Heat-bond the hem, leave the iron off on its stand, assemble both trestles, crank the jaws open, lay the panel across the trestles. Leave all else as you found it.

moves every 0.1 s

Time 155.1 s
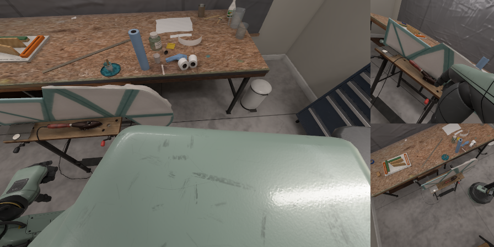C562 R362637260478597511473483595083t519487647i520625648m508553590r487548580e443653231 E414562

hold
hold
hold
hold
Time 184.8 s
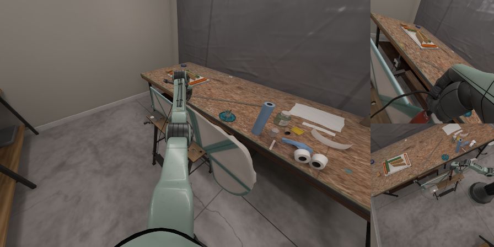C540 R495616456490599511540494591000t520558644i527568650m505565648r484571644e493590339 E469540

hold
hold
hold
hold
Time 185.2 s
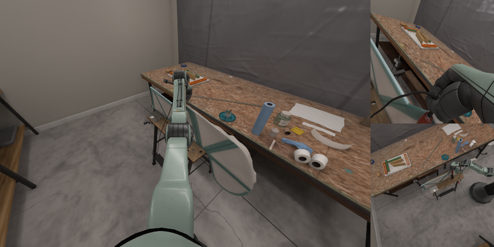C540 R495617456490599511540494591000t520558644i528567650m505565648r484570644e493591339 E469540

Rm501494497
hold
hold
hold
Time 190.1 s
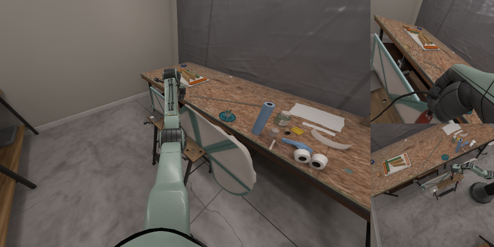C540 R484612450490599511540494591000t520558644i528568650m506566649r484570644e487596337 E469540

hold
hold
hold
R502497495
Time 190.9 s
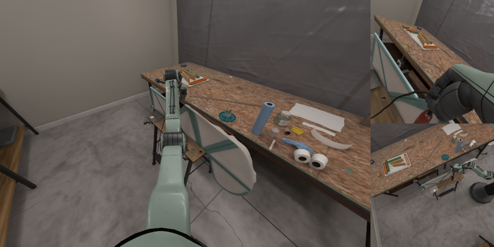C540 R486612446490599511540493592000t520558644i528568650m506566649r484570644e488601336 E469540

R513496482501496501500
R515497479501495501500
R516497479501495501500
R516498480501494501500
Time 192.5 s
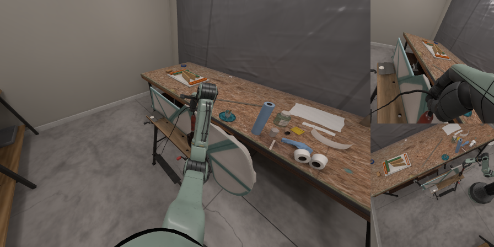C540 R511611411482597515508486599000t520559644i528568650m506566649r484570644e512627320 E469540

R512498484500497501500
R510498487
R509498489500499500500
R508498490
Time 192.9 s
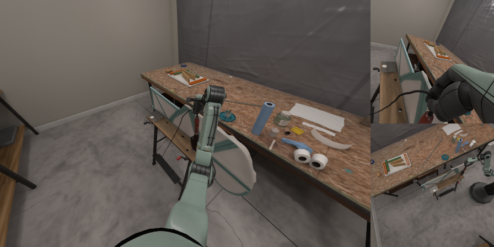C540 R516610406480597515505486599000t520559644i528568650m506566649r484570644e516629318 E469540

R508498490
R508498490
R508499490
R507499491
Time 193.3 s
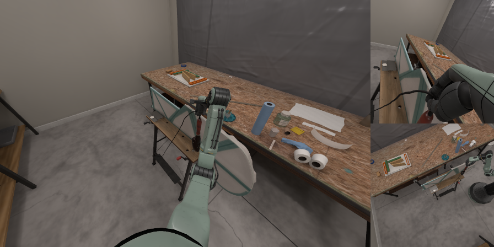C540 R520610401480597515505485599000t520559644i528568650m506566649r484570644e519631316 E469540

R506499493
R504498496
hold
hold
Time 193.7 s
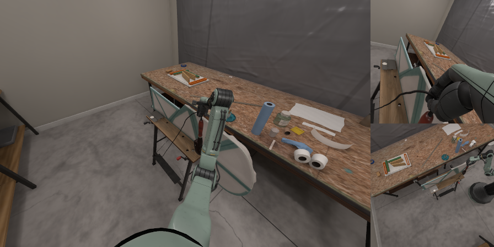C540 R521611400480597515505486599000t520559644i528568650m506566649r484570644e520631315 E469540

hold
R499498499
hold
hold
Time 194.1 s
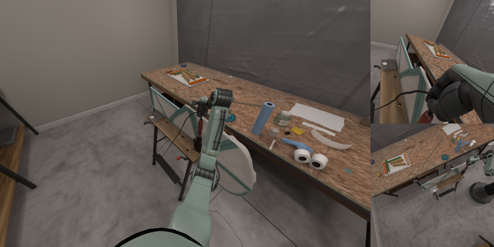C540 R521611400480597515505486599000t520559644i528568650m506566649r484570644e520631315 E469540

hold
hold
hold
hold
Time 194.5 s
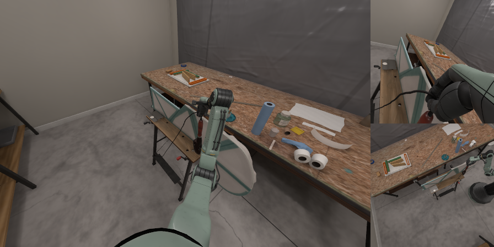C540 R521611400480597515505486599000t520559644i528568650m506566649r484570644e520631315 E469540

hold
hold
hold
hold
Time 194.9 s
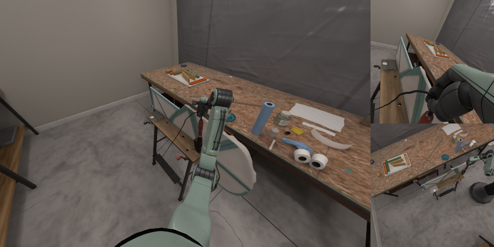C540 R521611400480597515505486599000t520559644i528568650m506566649r484570644e520631315 E469540

hold
hold
hold
hold
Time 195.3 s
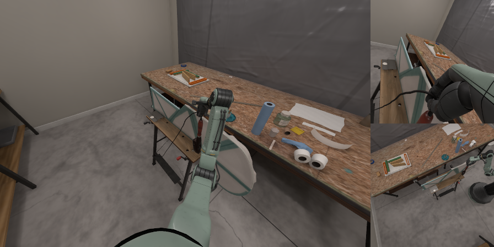C540 R521611400480597515505486599000t520559644i528568650m506566649r484570644e520631315 E469540

hold
hold
hold
hold
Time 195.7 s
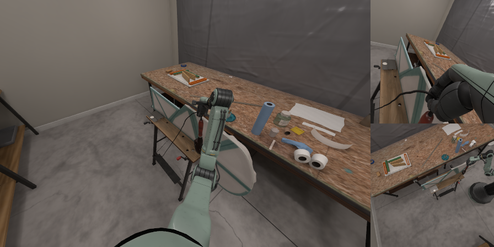C540 R521611400480597515505486599000t520559644i528568650m506566649r484570644e520631315 E469540

hold
hold
hold
hold
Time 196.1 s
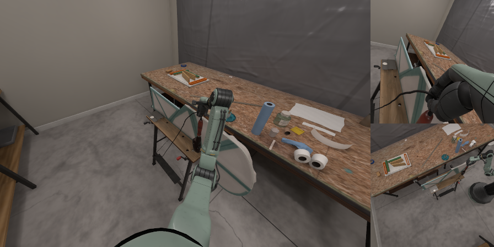C540 R521611400480597515505486599000t520559644i528568650m506566649r484570644e520631315 E469540

hold
hold
hold
hold
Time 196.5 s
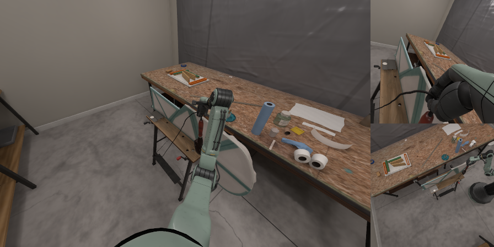C540 R521611400480597515505486599000t520559644i528568650m506566649r484570644e520631315 E469540

hold
hold
hold
hold
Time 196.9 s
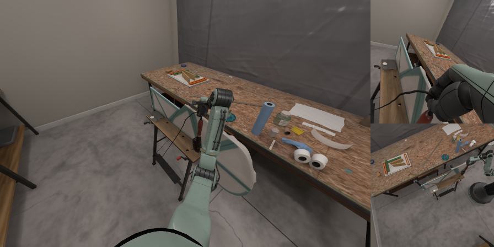C540 R521611400480597515505486599000t520559644i528568650m506566649r484570644e520631315 E469540

hold
hold
hold
hold
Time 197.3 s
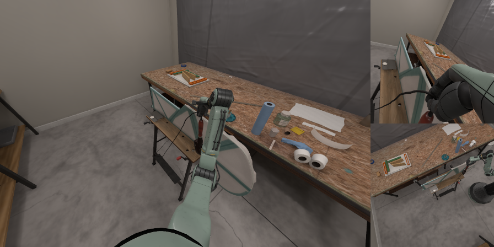C540 R521611400480597515505486599000t520559644i528568650m506566649r484570644e520631315 E469540

hold
hold
hold
hold
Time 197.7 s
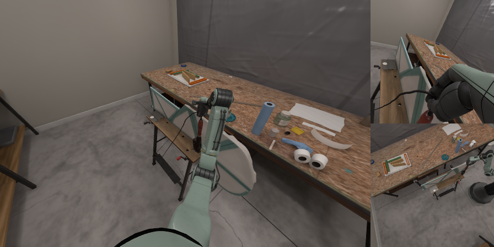C540 R521611400480597515505486599000t520559644i528568650m506566649r484570644e520631315 E469540

hold
hold
hold
hold
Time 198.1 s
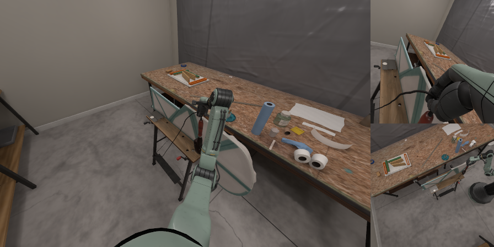C540 R521611400480597515505486599000t520559644i528568650m506566649r484570644e520631315 E469540

hold
hold
hold
hold
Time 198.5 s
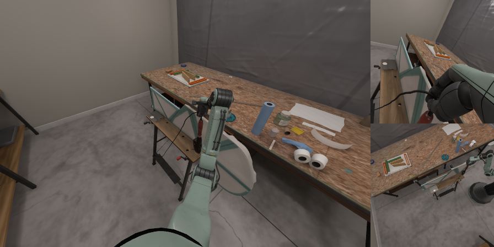C540 R521611400480597515505486599000t520559644i528568650m506566649r484570644e520631315 E469540

hold
hold
hold
hold
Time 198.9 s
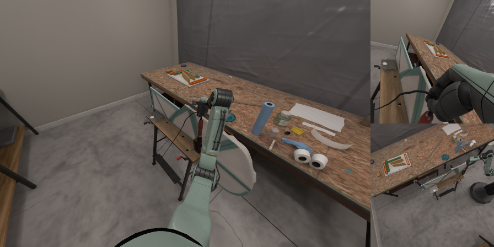C540 R521611400480597515505486599000t520559644i528568650m506566649r484570644e520631315 E469540

hold
hold
hold
hold
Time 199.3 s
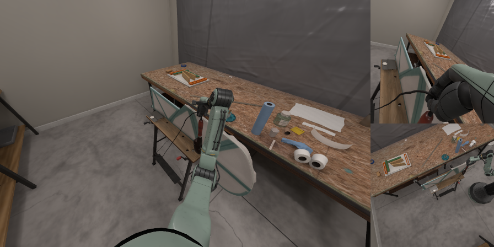C540 R521611400480597515505486599000t520559644i528568650m506566649r484570644e520631315 E469540

hold
hold
hold
hold
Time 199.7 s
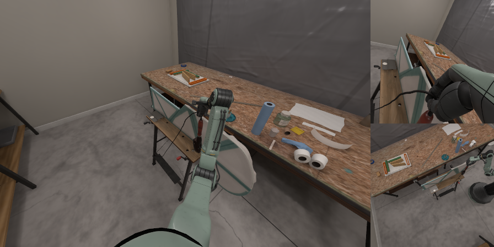C540 R521611400480597515505486599000t520559644i528568650m506566649r484570644e520631315 E469540

hold
hold
hold
hold
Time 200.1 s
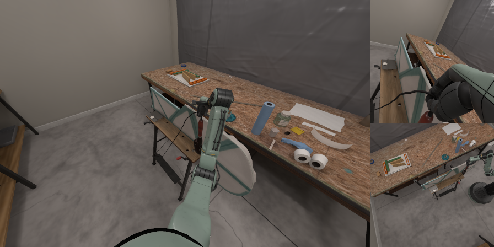C540 R521611400480597515505486599000t520559644i528568650m506566649r484570644e520631315 E469540

hold
hold
hold
hold
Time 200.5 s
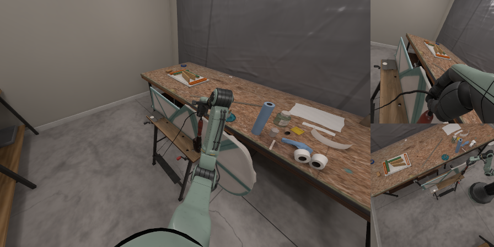C540 R521611400480597515505486599000t520559644i528568650m506566649r484570644e520631315 E469540

hold
hold
hold
hold
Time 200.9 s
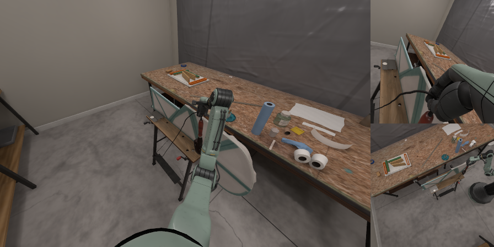C540 R521611400480597515505486599000t520559644i528568650m506566649r484570644e520631315 E469540

hold
hold
hold
hold
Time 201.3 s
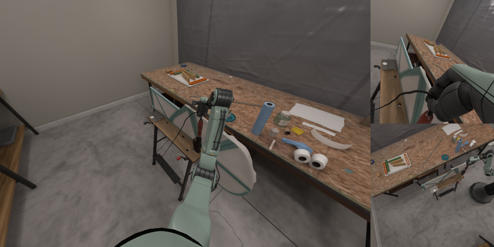C540 R521611400480597515505486599000t520559644i528568650m506566649r484570644e520631315 E469540

hold
hold
hold
hold
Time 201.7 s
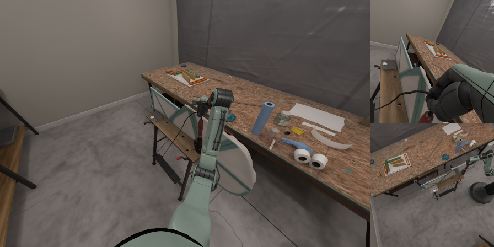C540 R521611400480597515505486599000t520559644i528568650m506566649r484570644e520631315 E469540

hold
R500501499
R499504499
R499506499
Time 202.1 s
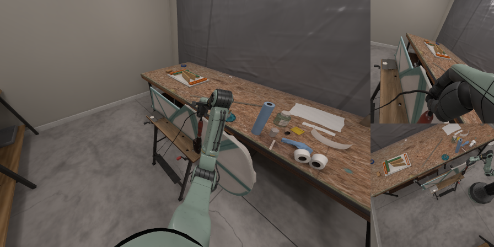C540 R521612400480597515505486599000t520559644i528568650m506566649r484570644e520632314 E469540

R497506500
R492504504500501501500
R487503508501502502500
R483501511502502502500
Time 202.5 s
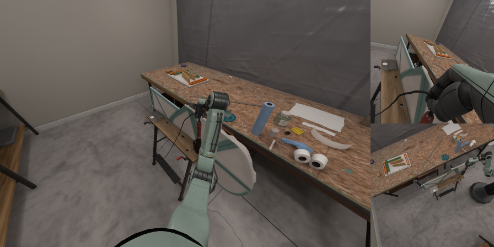C540 R518615402479596516507485599000t520559644i528568650m506566649r484570644e517634314 E469540

R481501513502503502500
R481501515502503502500
R480503516502503502500
R479504519502503502500
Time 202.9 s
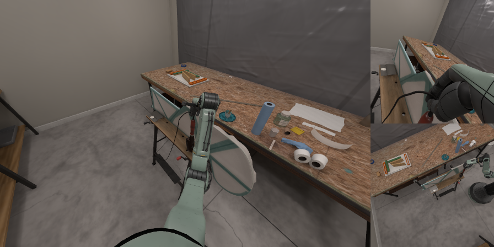C540 R509616408477595519511483598000t520559644i528568650m506566648r484570644e511634315 E469540

R479506521502503502500
R478510522502503502500
R479513523502502502500
R479516522502502502500t503518491
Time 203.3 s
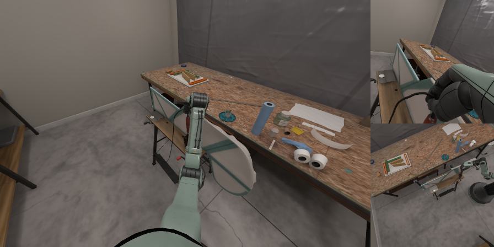C540 R500619419475594523516481597000t520560643i528568650m506563647r484570644e505634317 E469540

R479516522502502502500m500497499
R480516521502502502500r500499500
R480515520503501502500t499487505i499499500m499504503r500502502
R481518520503501502500t499491505i499495500m500505503r500499502
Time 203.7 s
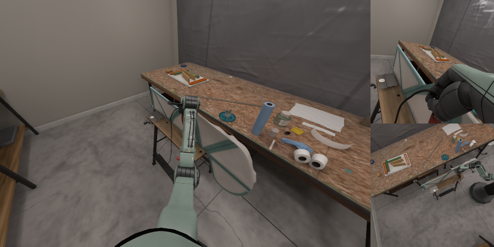C540 R491625428473593526518478596000t520558644i528568650m505563648r484570644e500634317 E469540

R482520520502501502500r500497501
R483521518502500502500t500499502i500493500r500495500
R483522517502500502500t500503501i500493499r500495500
R484524517502501502500t500504499m500499499r500495500
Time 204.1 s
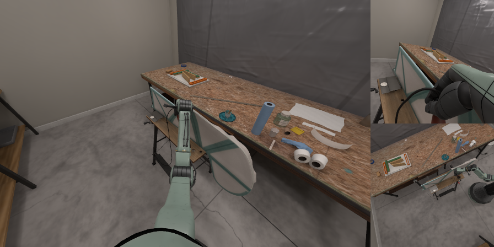C540 R482633437470591528519477595000t519550649i527565651m506568650r484566646e496634317 E469540

R489518512t502516494i499487495m500494498r500493500
Rt504530486i499482492m500490496r500494500
R501502499501500500500t505536483i498479490m500490496
R502501498
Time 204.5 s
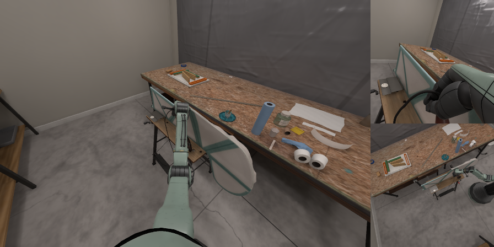C540 R479638440469590530520476595000t519553648i530560650m505561648r484559646e494634317 E469540

Ri495481491
R501500500
R500500500t505530485
hold
hold
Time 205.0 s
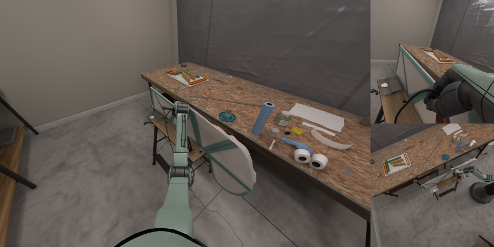C540 R479638440469590530520476595000t519556647i530563651m505561648r484558646e495634317 E469540

hold
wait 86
R500499500e500502502
Re500504503
Re500506504
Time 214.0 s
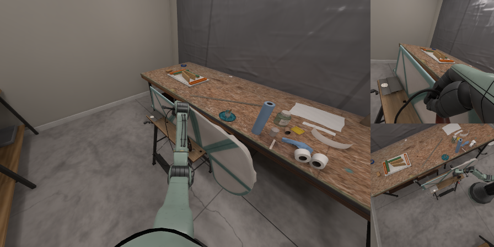C540 R479637440469590530520476595000t519556647i530563651m505561648r484558646e494634318 E469540

Re500507505
Re500509506
R500498499e500510506
Re500510507
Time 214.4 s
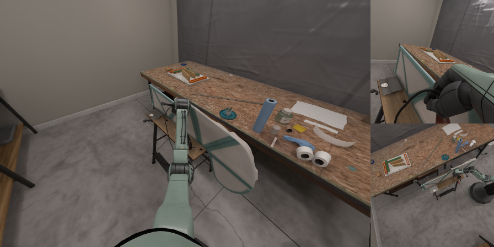C540 R479630440469590530520476595000t519556647i530563651m505561648r484558646e495631320 E469540

Re500510507
Re500510508
R500499500e500510508
Re500509508
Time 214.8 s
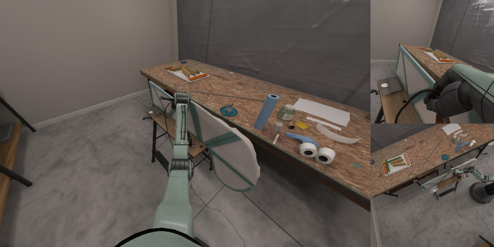C540 R479621440469590530520476595000t519556647i530563651m505561648r484558646e495627323 E469540

Re500509507
Re500508507
Re500506506
R500500500e500505505
